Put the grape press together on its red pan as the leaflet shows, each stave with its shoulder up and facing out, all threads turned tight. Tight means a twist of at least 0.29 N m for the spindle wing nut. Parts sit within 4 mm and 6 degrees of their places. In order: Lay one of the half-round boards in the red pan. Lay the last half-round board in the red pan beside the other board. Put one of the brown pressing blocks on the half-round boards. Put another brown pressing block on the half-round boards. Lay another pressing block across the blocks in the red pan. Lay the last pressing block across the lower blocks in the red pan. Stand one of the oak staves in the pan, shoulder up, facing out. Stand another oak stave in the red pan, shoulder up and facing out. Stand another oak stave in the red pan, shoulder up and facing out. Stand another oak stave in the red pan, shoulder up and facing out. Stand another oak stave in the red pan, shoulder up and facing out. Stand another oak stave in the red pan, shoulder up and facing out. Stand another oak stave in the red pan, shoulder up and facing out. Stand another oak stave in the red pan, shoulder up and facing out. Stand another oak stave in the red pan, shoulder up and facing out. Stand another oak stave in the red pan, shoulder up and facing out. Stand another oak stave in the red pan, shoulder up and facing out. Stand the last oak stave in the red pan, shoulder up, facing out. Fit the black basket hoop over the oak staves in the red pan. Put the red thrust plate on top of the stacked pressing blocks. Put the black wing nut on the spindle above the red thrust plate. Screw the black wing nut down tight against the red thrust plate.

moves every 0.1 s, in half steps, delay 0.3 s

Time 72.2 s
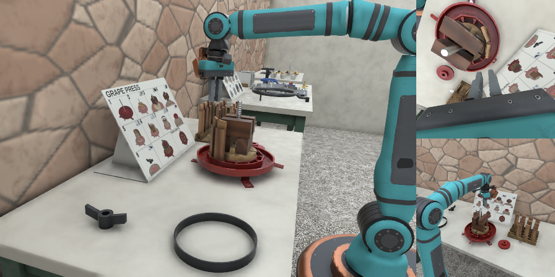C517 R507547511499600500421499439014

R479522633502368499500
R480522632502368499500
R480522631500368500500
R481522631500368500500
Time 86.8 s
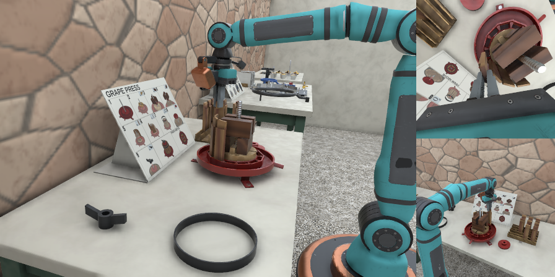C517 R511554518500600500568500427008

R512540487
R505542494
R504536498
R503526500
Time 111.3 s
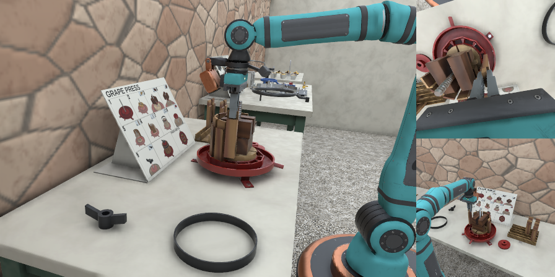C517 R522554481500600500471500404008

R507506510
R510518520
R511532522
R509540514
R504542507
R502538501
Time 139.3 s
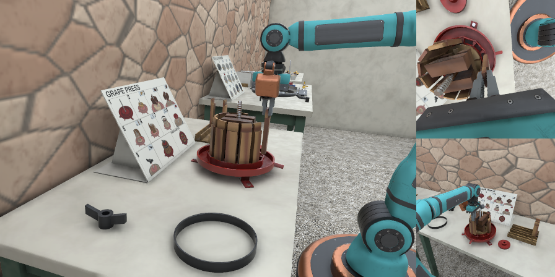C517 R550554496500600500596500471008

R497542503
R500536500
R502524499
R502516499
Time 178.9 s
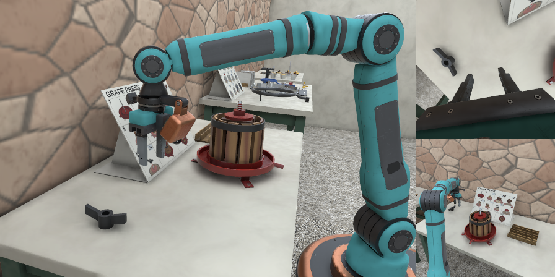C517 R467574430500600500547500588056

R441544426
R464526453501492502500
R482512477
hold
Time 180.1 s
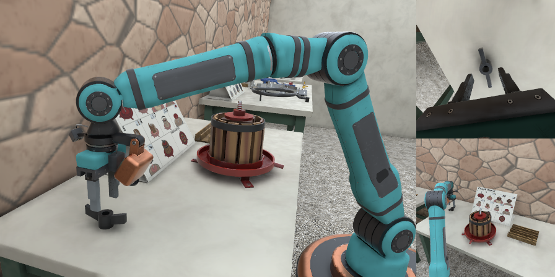C517 R447590406500600500531500595056

R503522501500500500460
R503508501500500500460
R503500501500500500460
R503498501500500500467
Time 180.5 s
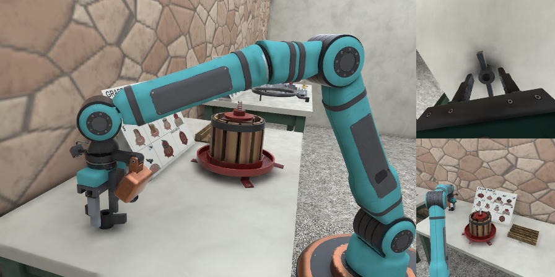C517 R447600406500600500531500595056

R503494503
R510474511500502500500
R521450525500506500500
R544424551500518500500
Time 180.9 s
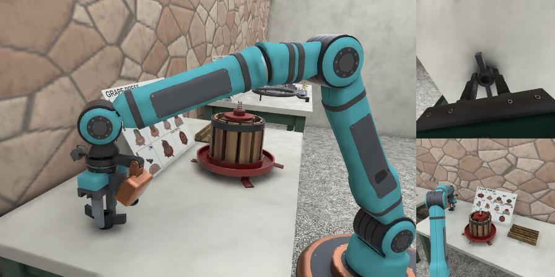C517 R447601406500600500531500595033

R568408579500530500500
R586404601500542500500
R598404614500546500500
R600408619500548500500
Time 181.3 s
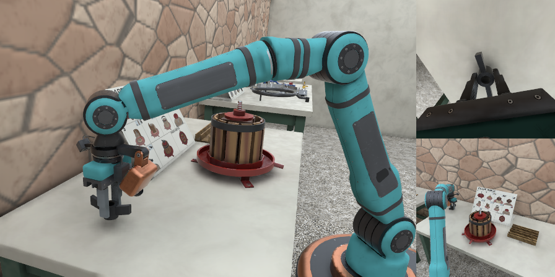C517 R451595411500600500535500594033

R602412622500548500500
R604412621500550500500
R604414622500550500500
R603414623502550499500
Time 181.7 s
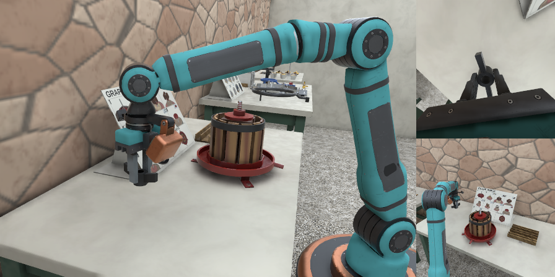C517 R465581428500600499557501582033

R604414622501548499500
R604414624501548499500
R604414623501548498500
R604412624500550500500
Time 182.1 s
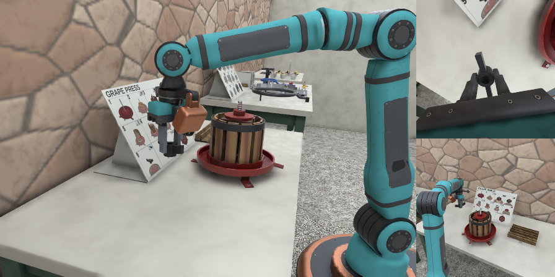C517 R481568446500600499576501565033

R605414624500550500500
R605414624502550501500
R605416624503548499500
R604418624503548499500
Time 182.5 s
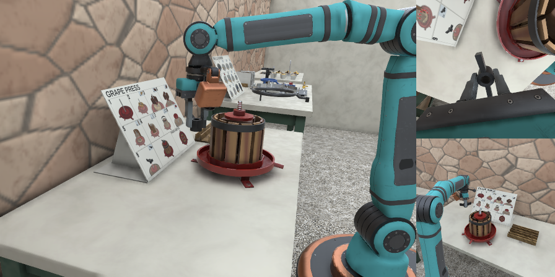C517 R496556465500600499590501543033

R604424623501548498500
R603434621500548498500
R596450612500542498500
R575480587502530500500
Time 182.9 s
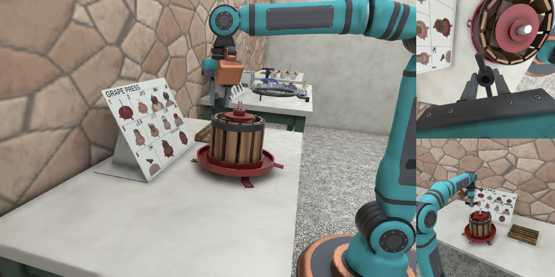C517 R512543484500600499598501518033

R551506559502518500500
R527516532
hold
hold
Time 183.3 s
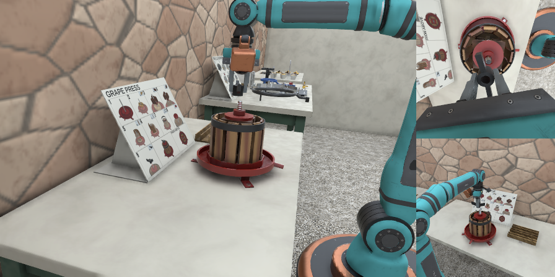C517 R526537501500600499600500497033

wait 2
R502502500
R502508500
R502512500
R502512500
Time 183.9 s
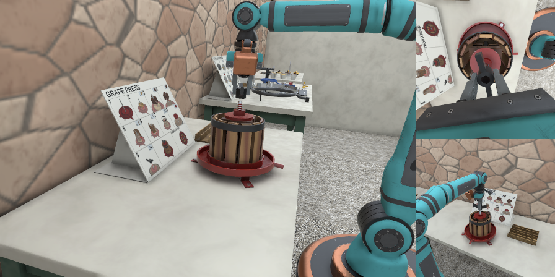C517 R528539503500600500600500494033

R502508500
R502504500500504500500
R502502500498522500500
R502500500498550500500
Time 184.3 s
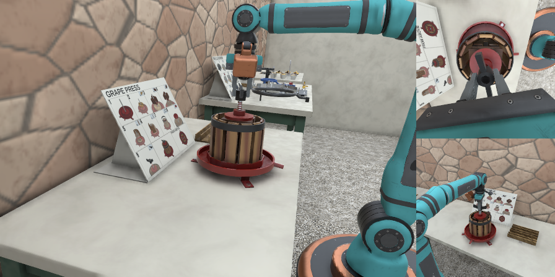C517 R528541503500600500600500494033

R502500500498588500500
R502502500498620500500
R502502499498640501500
R503502501500646500500
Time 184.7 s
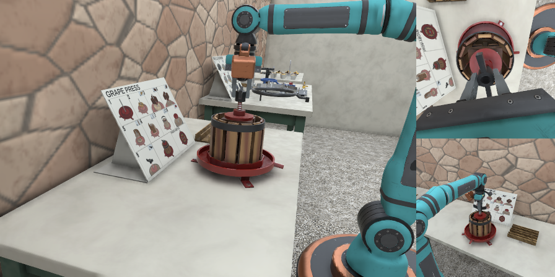C517 R528542503500600500599500486034

R503502500500648500500
R503502500500648500500
R502502501500648500500
R502502501500646500500
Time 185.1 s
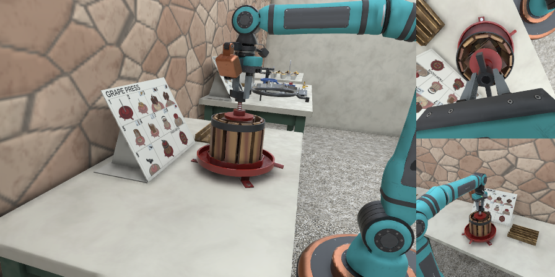C517 R528542503500600500568500427033

R502502500500632500500
R502500502500614500500
R502496502500580500500
R503492501
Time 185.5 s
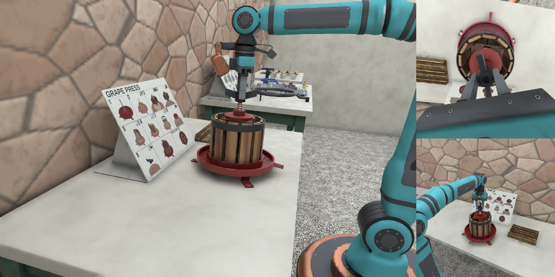C517 R528542503500600500496500400033

R501490502500520500500
hold
hold
hold
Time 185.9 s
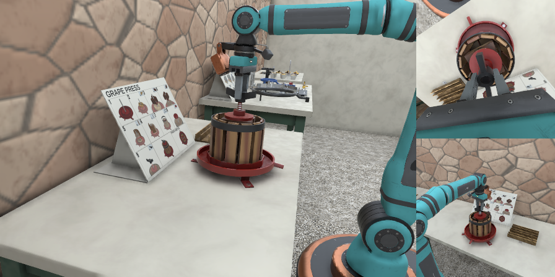C517 R528542503500600500448500414033

R503496501
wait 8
R502496499500500500540
R502496499500500500540
R502498499500500500540
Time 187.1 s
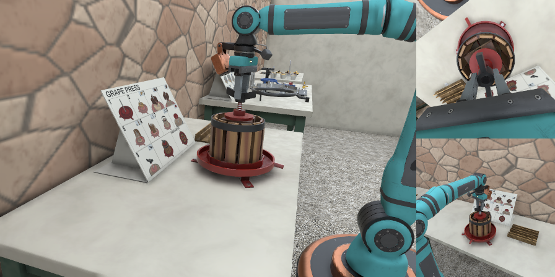C517 R528542503500600500446500416033

R502498499500500500540
R503498501500500500535
hold
hold
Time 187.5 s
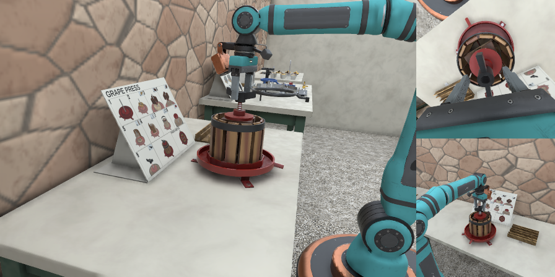C517 R528542503500600500446500416086

hold
R507496481500502500500
R516492444500504500500
R515488405
R498490380500504500500
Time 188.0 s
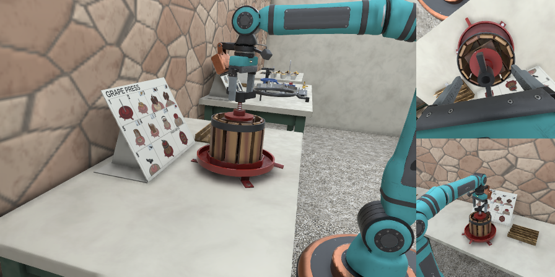C517 R528542503500600500446500416110

R463492383
R422498408
R393500456
R386500514
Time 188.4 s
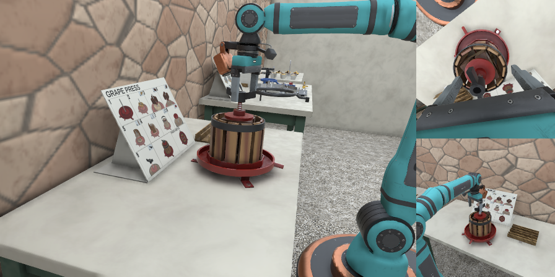C517 R530541492500600501444500417110

R412500567
R460500605
R518500611
R574500590
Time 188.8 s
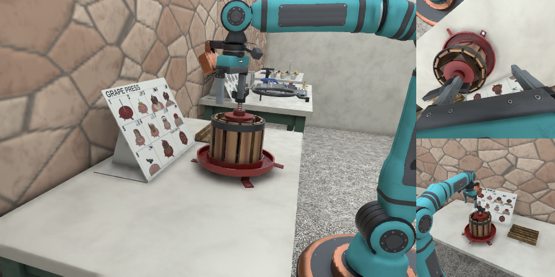C517 R516542482501600501444501417110

R607500546
R615500487
R593500434
R547500395
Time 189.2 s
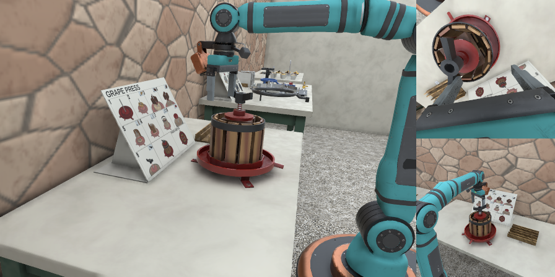C517 R514542498500600500443500418109

R491500387500500500500
R434500407
R400502452
R387502509
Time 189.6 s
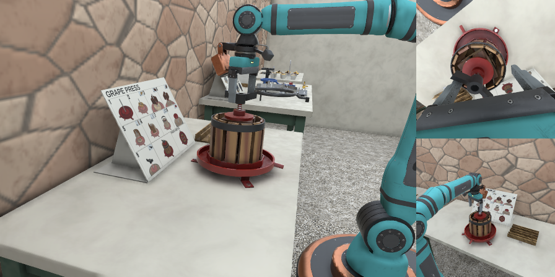C517 R529542492500600500444500417110

R409502562
R453500602
R511498611
R567498595
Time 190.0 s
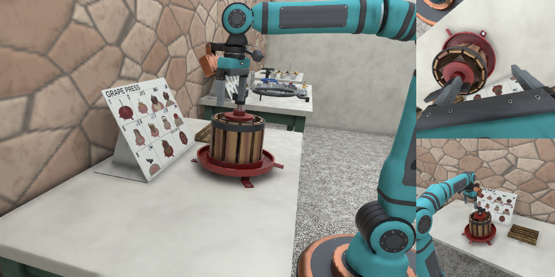C517 R517543482500600500444500417110

R603498551
R616500493
R597500441
R554500398
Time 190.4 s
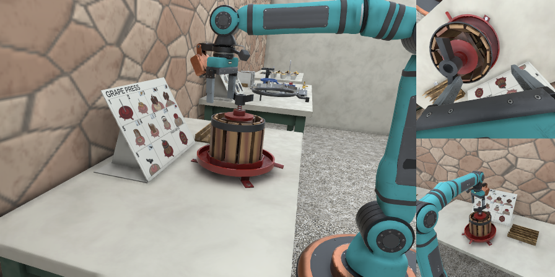C517 R513544497500600499443499418109

R498500387
R439502403
R402500445
R387500502
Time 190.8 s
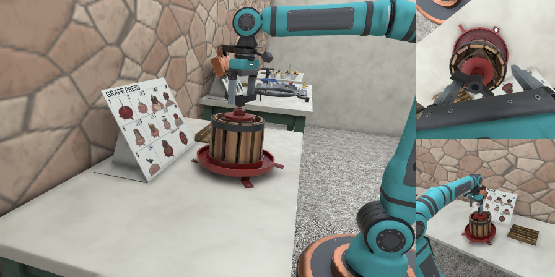C517 R529544493499600500444499417110

R405500555
R447500599
R502500613
R561500599
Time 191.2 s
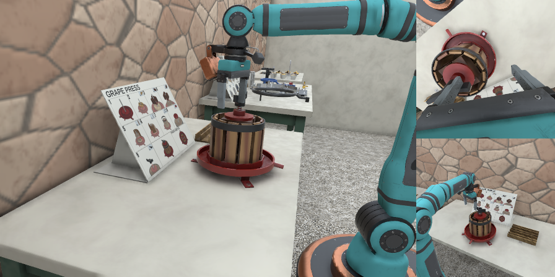C517 R517544482500600501444501417110

R600500558
R616500500
R601500446
R560500401
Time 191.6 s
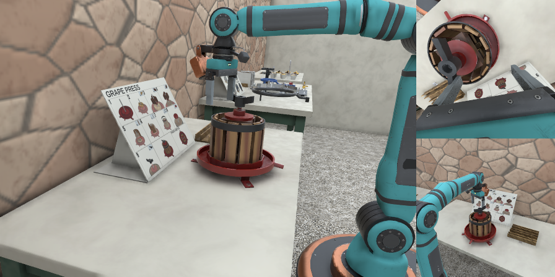C517 R513545497500600499443500418109

R504500388
R446500399
R406500440
R387500494
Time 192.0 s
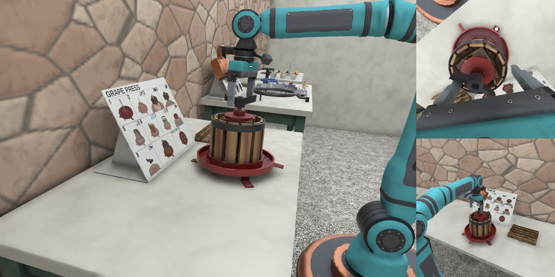C517 R529545493499600500444500417110

R401502550
R442502595
R496500612
R556500603
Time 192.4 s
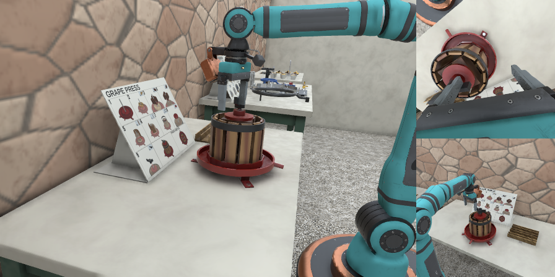C517 R518546482500600501444500417110

R596498563
R617498507
R604500451
R566500404
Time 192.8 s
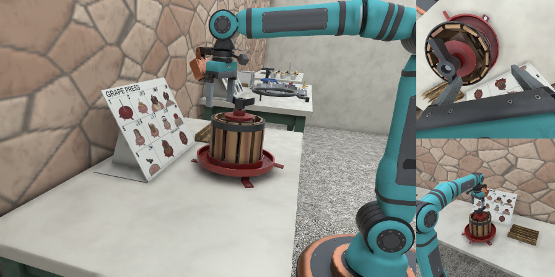C517 R513547496500600499443500418109

R511500388
R452500397
R410502435
R388502489
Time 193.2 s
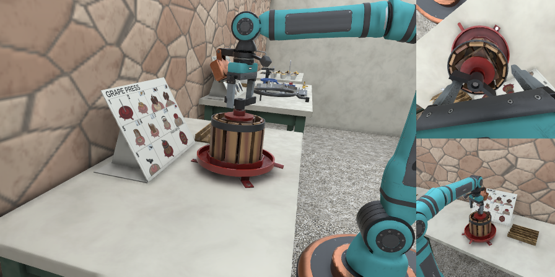C517 R528547494499600500444499417110

R398502538
R430500574
R468498585
R503498575
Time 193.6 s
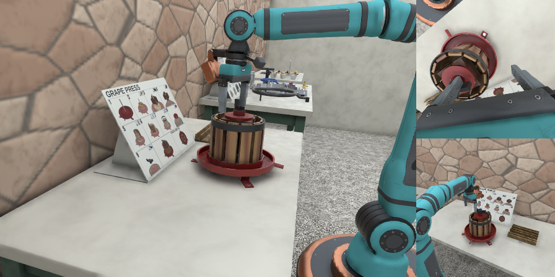C517 R518547482500600500444500417110

R520498554
R524498535
R520498518
hold
